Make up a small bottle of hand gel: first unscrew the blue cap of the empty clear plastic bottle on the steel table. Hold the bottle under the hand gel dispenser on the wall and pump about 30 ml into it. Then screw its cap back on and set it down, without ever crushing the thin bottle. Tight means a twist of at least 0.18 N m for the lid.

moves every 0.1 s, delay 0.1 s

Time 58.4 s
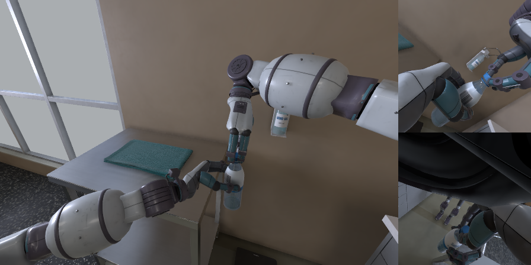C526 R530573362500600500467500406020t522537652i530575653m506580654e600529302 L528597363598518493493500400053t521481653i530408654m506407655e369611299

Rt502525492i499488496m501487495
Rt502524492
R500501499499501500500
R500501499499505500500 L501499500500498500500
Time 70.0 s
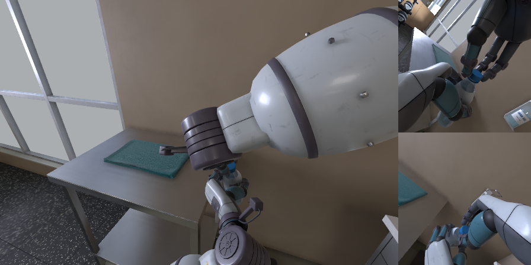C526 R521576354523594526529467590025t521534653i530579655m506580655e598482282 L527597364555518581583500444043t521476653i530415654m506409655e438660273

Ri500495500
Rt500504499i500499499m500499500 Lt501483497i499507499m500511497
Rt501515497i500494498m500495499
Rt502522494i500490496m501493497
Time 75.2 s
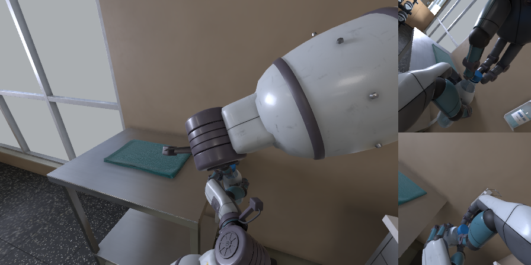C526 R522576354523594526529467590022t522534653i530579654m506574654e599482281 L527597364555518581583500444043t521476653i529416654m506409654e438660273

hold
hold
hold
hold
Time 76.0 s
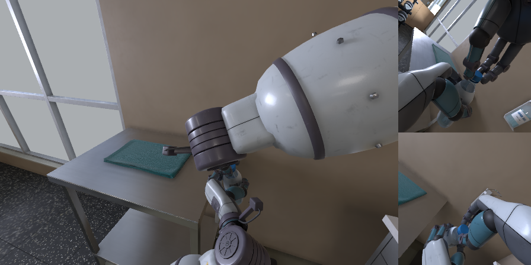C526 R522576354523594527529467590021t521535653i529579654m505574654e599482281 L527597364555518581583500444043t521476653i529416654m506409654e438660273

hold
Lt500500499i500499500m500499500
Lt500500499i500499500m500499500
Lt500503500i500496500m500496500
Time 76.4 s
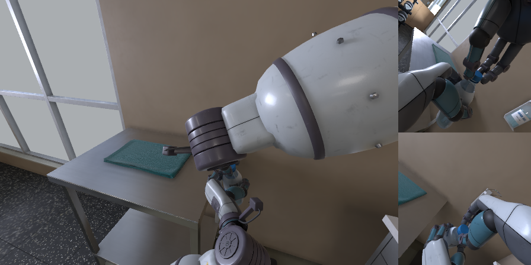C526 R522576354523594527529467590021t521535653i529579654m505574654e599482281 L527597364555518581583500444048t521478653i529414654m506407655e438660273

Lt500507500i500490500m500492499
Lt501510501i500486500m500490500
Lt501509501i500486500m500491500
Lt501504500m500496500
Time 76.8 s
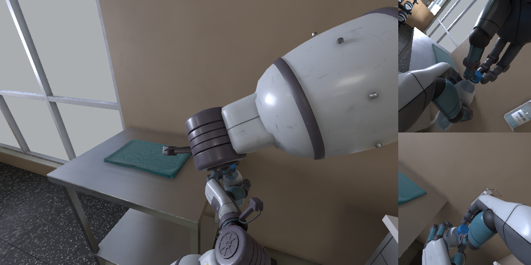C526 R522576354523594526529467590021t522535653i529580654m505574654e599482281 L527597364555518581583500444061t521484653i530405654m506400654e438660273

Lt500501500
hold
hold
hold
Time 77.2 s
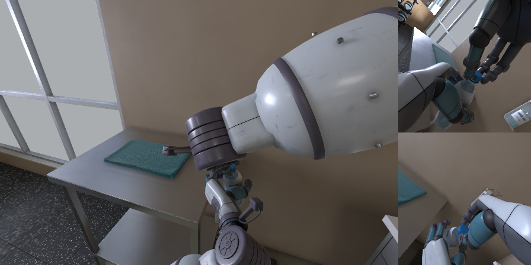C526 R522576354523594526529467590021t522535653i529580654m505574654e599482281 L527597364555518581583500444072t521488653i530396654m506396654e438660273

hold
R501499501500500501500
R503498503498500502500
R505497507495500504500
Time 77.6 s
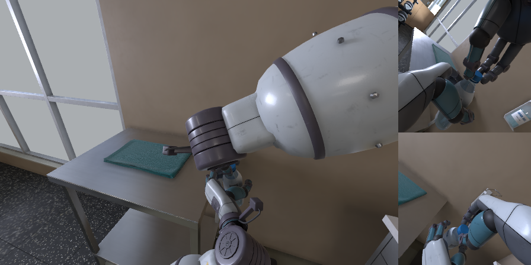C526 R522576354523594526529468590021t522535653i529580654m505574654e600482281 L528597364555518581583500444072t521489653i530396654m506396654e438660273

R508496510493500506500e516504492
R510496512491500508500t501523493i500484495e519506491
R510495513491500509500t501525492i500483494m501491496e520508491
R510495514491500509500t502528490i500480493m501490496
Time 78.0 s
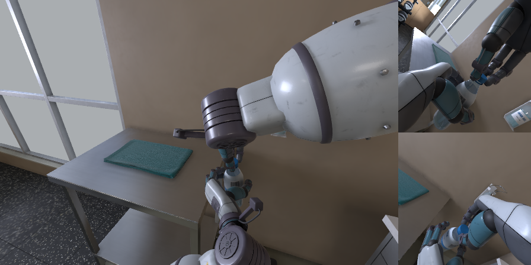C526 R525575357515597516531480593021t521535653i530580654m505574654e606484278 L527597364555518581583500444072t521489653i530396654m506396654e438660273

R510495513491500508500t503530490
R509495512492500507500t503528491
R506498508494500505500t503524492i499483494m501491496
R504498505497500504500t502522493i499485495
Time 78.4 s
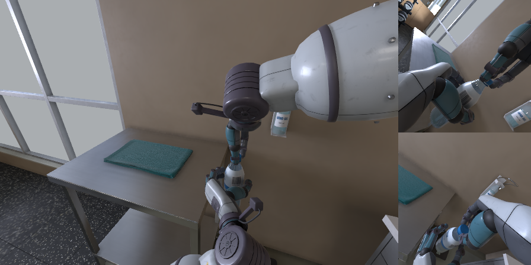C526 R528573362503600503533496594021t521535653i531579654m506574654e613488276 L527597364555518581583500444072t521489653i530396654m506396654e438660273

Rm500492497
Rt503522493
hold
hold
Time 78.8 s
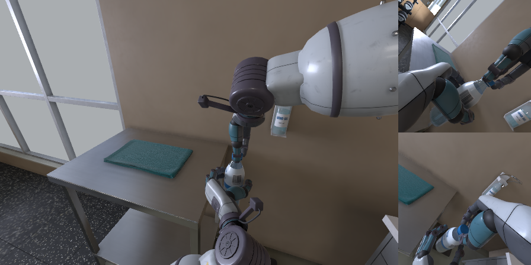C526 R529572363500600500533500594021t521535653i530579654m505574654e615490276 L527597364555518581583500444072t521489653i530396654m506396654e438660273

hold
R501500500501500499500
R501500499502500498500
hold
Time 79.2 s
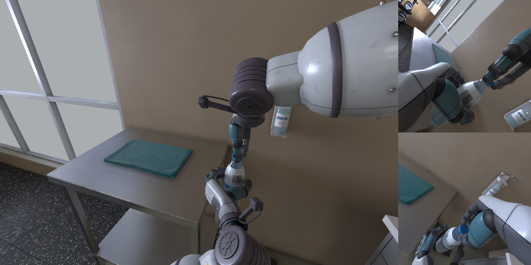C527 R530572363501600501533499594021t521535653i530579654m505574654e615490275 L527597364555518581583500444072t521489653i530396654m506396654e438660273

R500500500
hold
hold
Lt500497500i500502500m500502500
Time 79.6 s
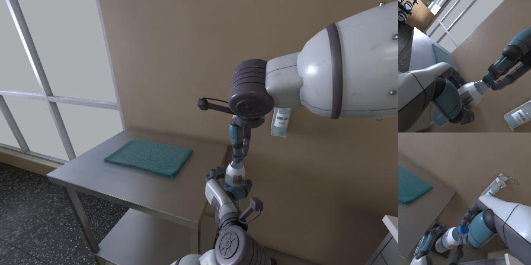C526 R530572363502600502533498594021t521535653i530579654m505574654e615490276 L527597364555518581583500444072t521489653i530396654m506396654e438660273

Lt500494500i500505500m500505500
hold
Lt500495500i500505500m500505500
Lt500496500i500505500m500505500
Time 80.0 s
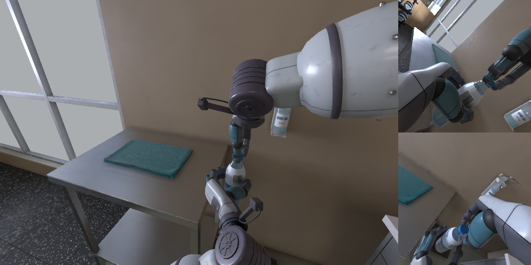C526 R530572363502600502533498594021t521535653i530579654m505574654e615490276 L527597364555518581583500444063t521484653i530401654m506400654e438660273

Lt500496500i500505500m500505500
Lt500501500i500505500m500501500
Li501500500m500499500
Lt500493500i500503500m500502500
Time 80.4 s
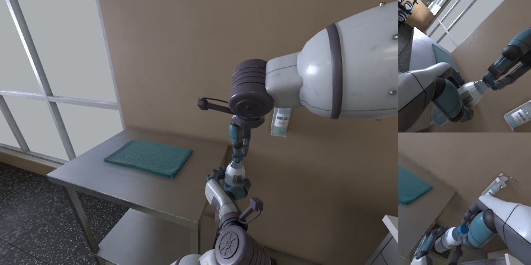C526 R530572363502600502533498594021t521535653i530579654m505574654e615490276 L527597364555518581583500444058t521483653i529405654m506404654e438660273

Lt501484498i500507499m500505499
Lt501479497i500511498m500507498
Lt501481497i500511498
Lt501481497i500513498m500508499
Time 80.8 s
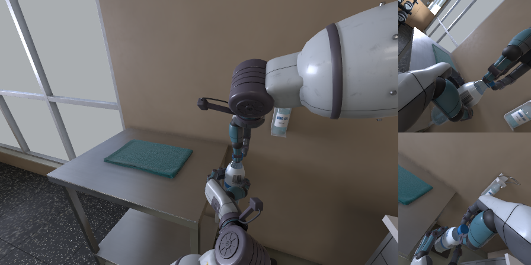C526 R530572363502600502533498594021t521535653i530579654m505574654e615490276 L528597364555518581583500444055t521480653i530406654m506404654e438660273

hold
hold
hold
hold
